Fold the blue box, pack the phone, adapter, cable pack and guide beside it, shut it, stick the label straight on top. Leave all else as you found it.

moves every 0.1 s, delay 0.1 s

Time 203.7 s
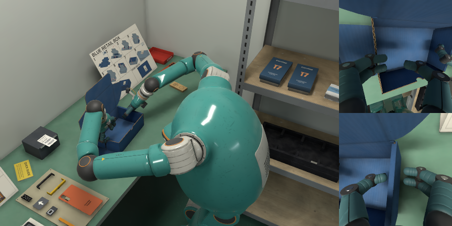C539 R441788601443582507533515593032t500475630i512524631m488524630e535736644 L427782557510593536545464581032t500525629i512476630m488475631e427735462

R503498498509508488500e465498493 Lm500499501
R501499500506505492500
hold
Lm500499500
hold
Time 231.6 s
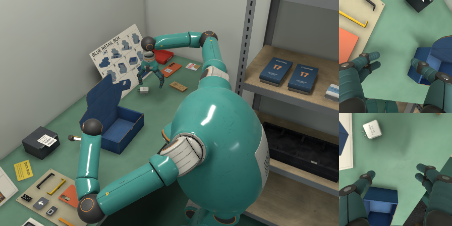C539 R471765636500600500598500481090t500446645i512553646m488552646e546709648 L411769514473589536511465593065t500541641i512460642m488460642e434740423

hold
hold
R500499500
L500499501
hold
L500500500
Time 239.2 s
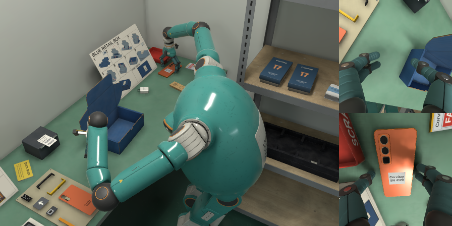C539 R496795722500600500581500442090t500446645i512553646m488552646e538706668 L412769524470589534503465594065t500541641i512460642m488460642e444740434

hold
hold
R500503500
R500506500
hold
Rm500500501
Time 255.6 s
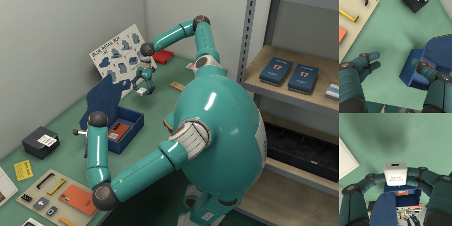C539 R459773625483595474584500446034t500475630i512526630m488526630e537697667 L412769524470589534503465594065t500541641i512460642m488460642e444739434

R500497486499491500500
hold
R500500500500500500500
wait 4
R500501500
hold
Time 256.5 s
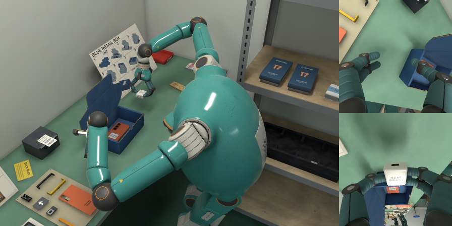C539 R459772620487595472590500457034t500475630i512526630m488526630e533699667 L412769524470589534503465594065t500541641i512460642m488460642e444739434

hold
hold
R494500486
R487500472
R481500463
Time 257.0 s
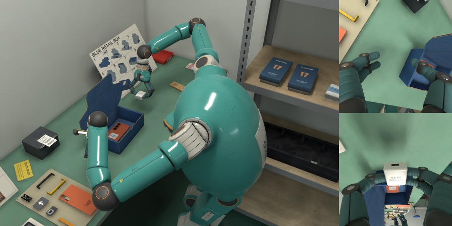C539 R457772615487595472590500457034t500475630i512526630m488526630e532700667 L413769524470589534503465594065t500541641i512460642m488460642e444739434

R478499459
R478500456
R478500456e456513486
R478500456
R478500456
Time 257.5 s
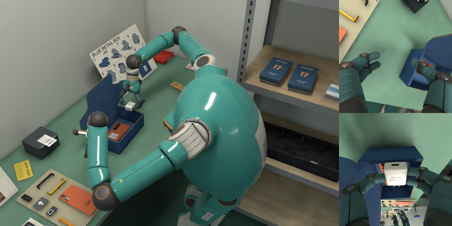C539 R446772592487595472590500457034t500475630i512526630m488526630e510710662 L412769524470589534503465594065t500541641i512460642m488460642e444739434

R478501455
R477499456500500501500
R478499456
R479502458
R482515466e472509472
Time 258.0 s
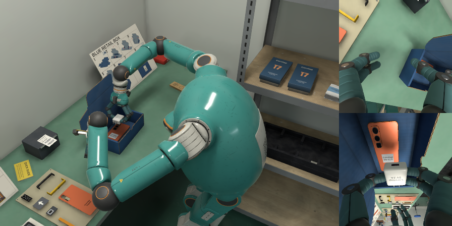C539 R434772568487595472590500457034t500475630i512526630m488526630e486716648 L412769524470589534503465594065t500541641i512460642m488460642e444739434

R485529477
R490540489
R495544498500500501500
R498534502
R500520502
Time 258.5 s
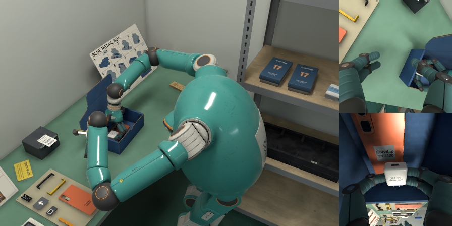C539 R428791559487595472590500457034t500475630i512526630m488526630e478725638 L412769524470589534503465594065t500541641i512460642m488460642e444739434

R500510500
R500506500t500511494i500492498m500492497
Rt500504498i500497499m500497499
Rt500499500i500501500m500501500
Rt500498500i500502500m500502500
Rt500498500i500502500m500502500
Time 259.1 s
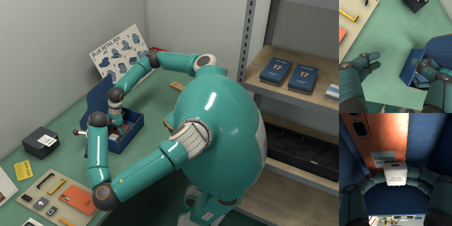C539 R428794559486595472590500457037t500474630i512528630m488528630e478729637 L413769523470589534503465594065t500541641i512460642m488460642e444739434

hold
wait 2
R500498500
R500492500i500501500
R500484500
R502474499
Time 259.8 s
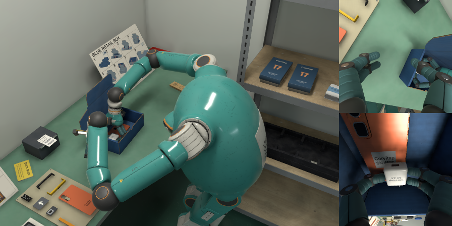C539 R428794559487595472590500457040t500472630i512529630m488529631e478728637 L412769524470589534503465594065t500541641i512460642m488460642e444739434

R503465499
R506458504t500499500i500499500
R511456512t500498500i500499500
R517470527e520477523
R521486540500500499500
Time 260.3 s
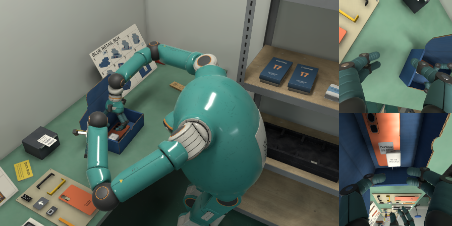C539 R431774562486595472590501457040t500472629i512529630m488529631e480718642 L412769523470589534503465594065t500541641i512460642m488460642e444739434

R523496546
R524501548
R524502548
R524501547
R524501547
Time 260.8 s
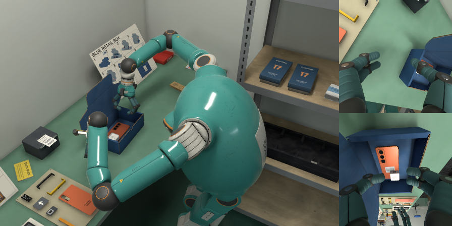C539 R443771586486595472590501457042t500470629i512529630m488529631e501712659 L412769524470589534503465594065t500541641i512460642m488460642e444739434

R524501548500499499500
R526502547501497499500
R526502544501493500500
R527502541503484500500
R528502539506476501500
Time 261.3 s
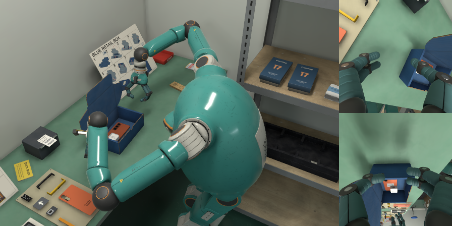C539 R457772612488595472592501462042t500470629i512529630m488529631e527703667 L412769524470589534503465594065t500541641i512460642m488460642e444739434

R530502537507473501500
R531502537506472501500
R531502537506471501500
R531502537507472501500
R531502537507472501500
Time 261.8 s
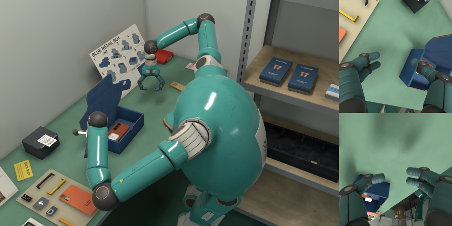C539 R473773634497598480599506510042t500470629i512529630m488529631e544693666 L412769523470589534503465594065t500541641i512460642m488460642e444739434

R531502537507472501500t500496501i500504502m500504502
R531503537507472502500t500495502i500506504m500505503
R531503536506471502500t500495502m500505503e523483489
R528502533506471501500
R524503529506474501500
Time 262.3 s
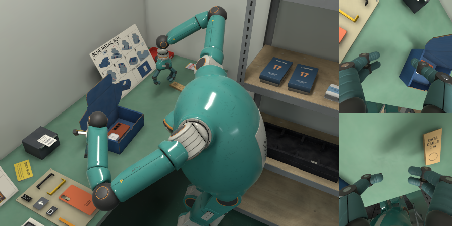C539 R490775655500600493580504560050t500466631i512534633m488533633e557682660 L412769523470589534503465594065t500541641i512460642m488460642e444739434

R527508530505483500500
R528512533503492501500t500500501
R526513530501497500500
R521512524500499500500t500499501
R511508513
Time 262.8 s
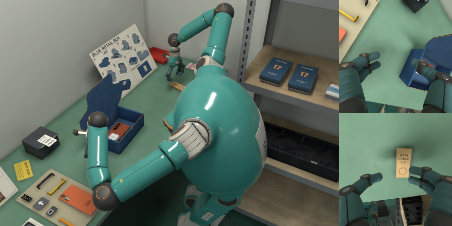C539 R505779672500600500560500580052t500465632i512534634m488534634e563677656 L413769523470589534503465594065t500541641i512460642m488460642e444739434

hold
hold
hold
hold
R501513499500502500500
